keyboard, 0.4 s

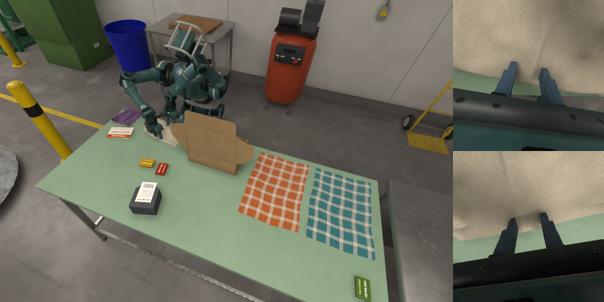R -422 1023 1059, 7 99 12, 86 0 -51, 37. L -359 1022 1165, -12 97 -21, -86 0 51, 37. Base. Camera 1857, 2 74 68, 100 -2 0

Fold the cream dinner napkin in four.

R> w1 x6 L> f1 s1 x7
